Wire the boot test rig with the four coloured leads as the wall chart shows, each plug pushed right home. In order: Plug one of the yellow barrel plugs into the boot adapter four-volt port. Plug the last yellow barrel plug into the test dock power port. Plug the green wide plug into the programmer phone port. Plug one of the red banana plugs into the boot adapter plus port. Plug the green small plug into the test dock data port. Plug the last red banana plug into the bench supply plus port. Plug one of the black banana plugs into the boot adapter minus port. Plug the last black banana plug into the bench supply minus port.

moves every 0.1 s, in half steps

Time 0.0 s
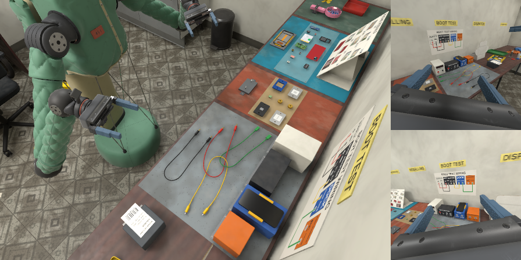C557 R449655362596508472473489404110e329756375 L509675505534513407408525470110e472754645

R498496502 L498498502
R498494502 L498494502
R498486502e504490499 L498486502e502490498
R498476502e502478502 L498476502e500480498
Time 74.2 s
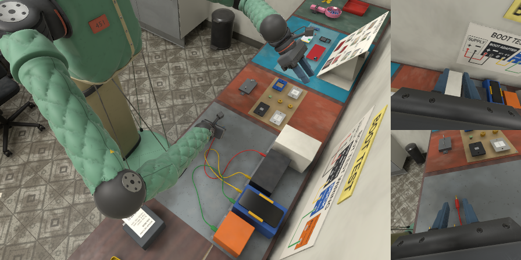C557 R528754425539568562585499447032e452644303 L599659410565559452441500419032e552663556

R507534517500502502500
R507540517500502502500
R504540514
R499534506
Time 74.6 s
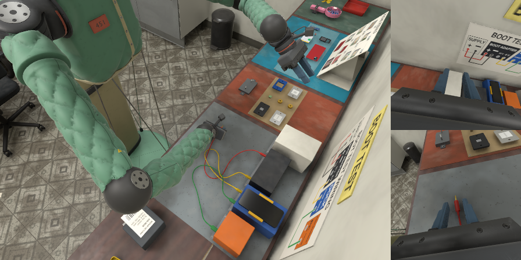C557 R530763429539569561584501446032e454651308 L599659410565559452441500419032e552663556

R498516500
hold
hold
R496498501
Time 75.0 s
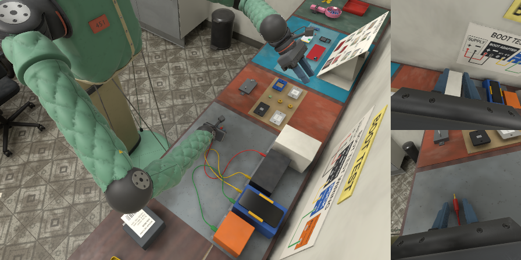C557 R530765429539569561584500446032e454653309 L599659410565559452441500419032e552663556

hold
hold
R498496500500500500468
hold
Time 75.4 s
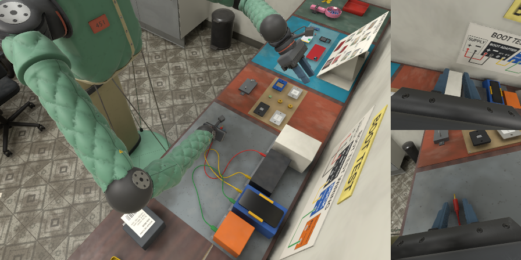C557 R530765429539569561584500446021e454653309 L599659410565559452441500419032e552663556

hold
hold
hold
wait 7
R498482500e506492501
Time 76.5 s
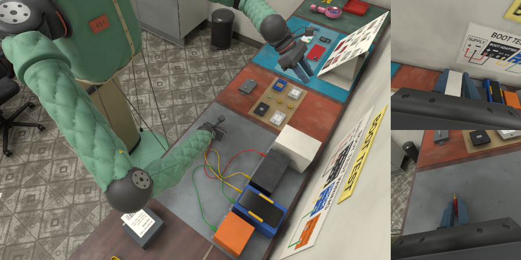C557 R530765429539569561584500446010e454653309 L599659410565559452441500419032e552663556

R504466499500502498500e506484497
R522448499500512498500e501488496
R542436500500524500500e489508496
R559442499502538500500e464560501
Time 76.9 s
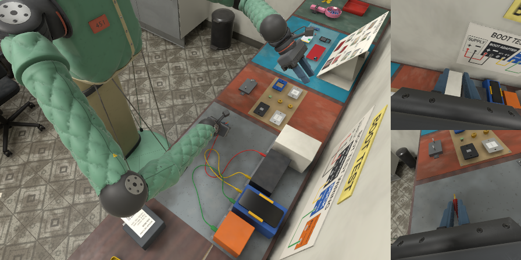C557 R537754429547569556576500436010e451653306 L599659410565559452441500419032e552663556

R568458496502550500500e450604518
R571474489500558498500e451624536
R573480485500564498500
R571486485500566498500
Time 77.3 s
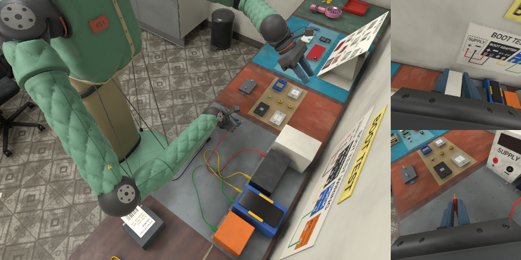C557 R552749427565569532543501410010e441676312 L599659410565559452441500419032e552663556

R569490485500566498500
R567494488500566498500
R564498484498566498500
R566502484498566498500
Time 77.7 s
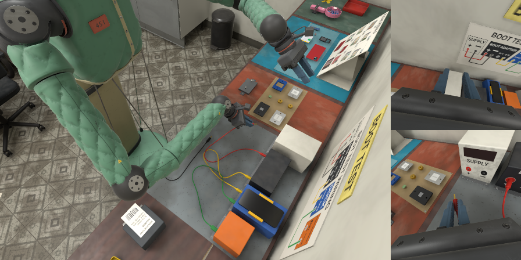C557 R567748424573569498497501400010e443693329 L599659410565559452441500419032e552663556

R564504482498566498500
R564510480500564498500
R562514480500560498500
R556518479498550498500
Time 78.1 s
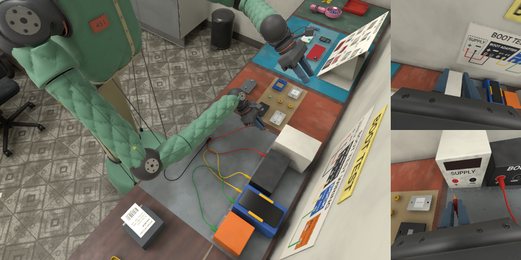C557 R582751420565568467454501411010e452701349 L599659410565559452441500419032e552663556

R548518481498540500500
R532518483498524500500
R520514487500512500500
R509508491
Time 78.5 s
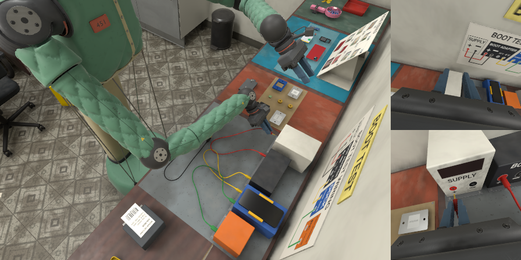C557 R589755416559568457440500420010e458702360 L599659410565559452441500419032e552663555

hold
hold
hold
hold
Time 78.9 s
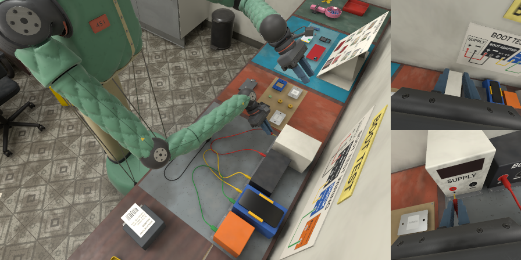C557 R589755416559568457441500419010e458702361 L599659410565559452441500419032e552663556

hold
hold
R498496500
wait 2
R505498495500502500500
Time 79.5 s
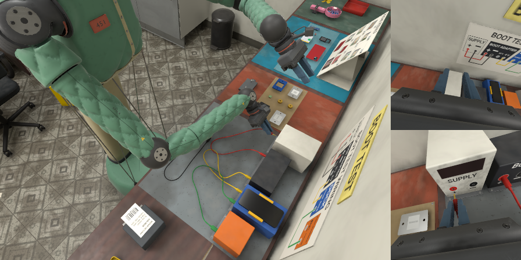C557 R589755416559568457441500420010e458702361 L599659410565559452441500419032e552663556

R511498492
R513496492
R509496493
R507496491
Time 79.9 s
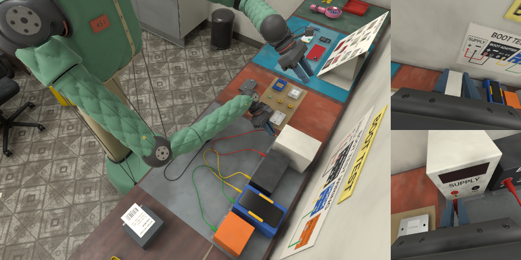C557 R592755415558568456440500420010e460701362 L599659410565559452441500419032e552663556

R505496491
R507496491
R509496493
R509496493
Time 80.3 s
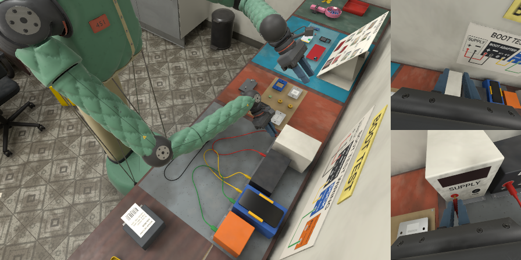C557 R594755413558569456440500420010e461701362 L599659410565559452441500419032e552663556

R511496490
R512496488
R514496488
R514496488
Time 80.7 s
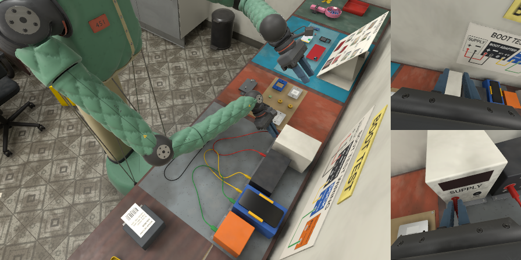C557 R595755412558569456440500420010e462700362 L599659410565559452441500419032e552663556

R514496488
hold
hold
R505496493
R501496496
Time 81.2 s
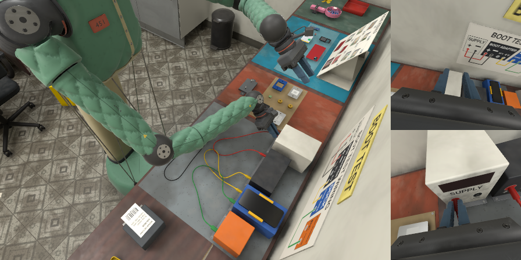C557 R596755412558569457440500420010e462700362 L599659410565559452441500419032e552663555

R500496498
R498496498
hold
hold
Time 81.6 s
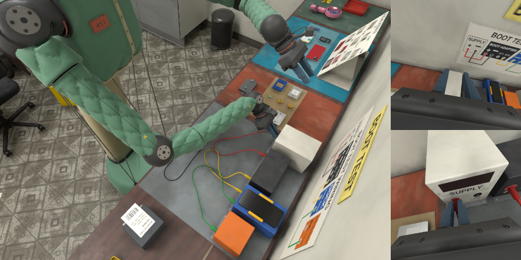C557 R596755412558569456440500420010e462700362 L599659410565559452441500419032e552663556

R498496498500500500522
hold
hold
hold
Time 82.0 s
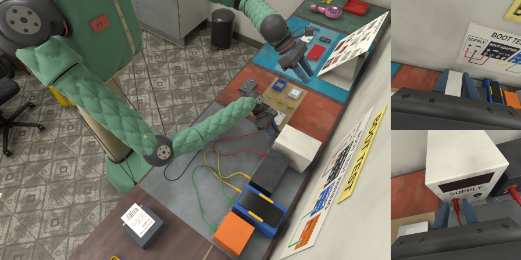C557 R596755412558569456440500420032e462700362 L599659410565559452441500419032e552663556

hold
hold
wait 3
R490484503
R479470505500498498500
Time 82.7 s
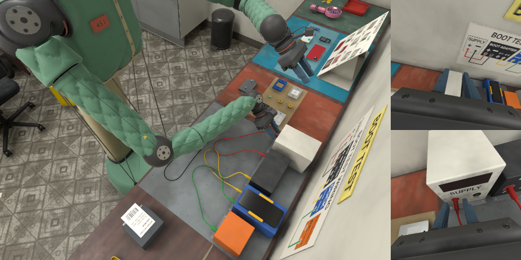C557 R595754412558569456440500420032e461700361 L599659410565559452441500419032e552663556

R452458505497492496500
R426452505497480496500
R405456502497464494500
R392466498495448493500
